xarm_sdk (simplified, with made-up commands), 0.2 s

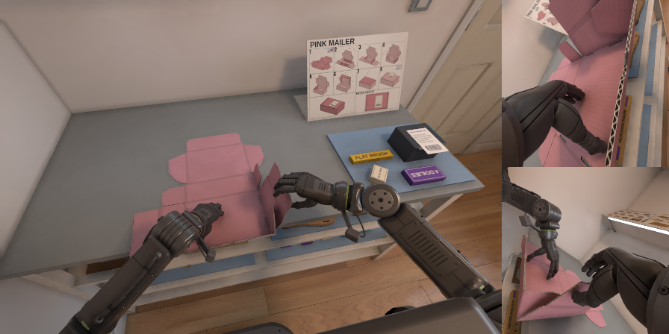R 401 -158 137, 33 53 -78, 42 66 62, 38, tips 13 15 104, 18 66 105, 3 66 105, -10 66 103, -23 68 92. L 425 39 13, 11 10 -99, -77 63 -2, 81, tips 13 9 102, 18 -89 104, 3 -90 105, -11 -90 102, -24 -88 86. Base. Head -11 50. Camera 124 -16 623, 63 -13 -77, -20 -98 0
right.set_servo_cartesian([401.2, -157.7, 137.4, 141.7, -0.2, 148.0])
right.set_gripper_position(400)
right.move_thumb(13.0, 15.2, 103.8)
right.move_index(17.5, 65.7, 105.1)
right.move_middle(3.4, 65.8, 105.4)
right.move_ring(-10.5, 66.5, 102.6)
right.move_little(-23.1, 68.3, 92.1)
left.set_servo_cartesian([425.4, 38.8, 12.7, -179.0, 8.3, -129.2])
left.set_gripper_position(850)
left.move_thumb(13.2, 9.2, 102.3)
left.move_index(17.6, -88.9, 103.9)
left.move_middle(3.4, -89.8, 105.2)
left.move_ring(-10.5, -90.1, 102.1)
left.move_little(-23.7, -87.9, 85.7)
base.move(0.0, 0.0, 0.0)
head.move(-11.5, 50.4)

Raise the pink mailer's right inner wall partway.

right.set_servo_cartesian([398.8, -210.6, 102.4, 139.0, -0.3, 144.5])
right.set_gripper_position(405)
right.move_thumb(13.3, 14.4, 104.8)
right.move_middle(3.4, 65.3, 105.0)
right.move_ring(-10.5, 66.3, 102.5)
right.move_little(-23.3, 68.2, 91.8)
left.set_servo_cartesian([425.2, 39.1, 5.6, -179.3, 8.1, -129.3])
left.move_thumb(16.4, 6.8, 103.1)
left.move_index(17.6, -89.7, 104.0)
left.move_middle(3.3, -89.4, 105.7)
